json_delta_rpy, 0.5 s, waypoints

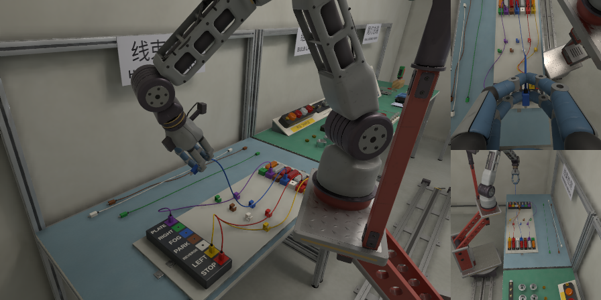R 543 178 1157, -19 -48 -86, -93 36 1, 0, tips 18 -4 145, 18 5 146, -18 11 146, -18 -12 146. Base. Camera 236 792 1527, 33 -84 -44, -93 -38 3

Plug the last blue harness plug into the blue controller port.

{"arm": {"position": {"x": -2.3, "y": -2.5, "z": -10.0}, "rotation": {"roll": -0.1, "pitch": 0.2, "yaw": 0.0}, "thumb": {"thumb_x": 0.2, "thumb_y": -1.3, "thumb_z": -1.1}, "index": {"index_x": 0.0, "index_y": -0.7, "index_z": -1.3}, "middle": {"middle_x": 0.0, "middle_y": -6.0, "middle_z": -1.0}, "ring": {"ring_x": 0.0, "ring_y": 5.0, "ring_z": -1.0}}, "base": {"forward": 0.1, "left": 0.0, "turn_left": 0.0}}
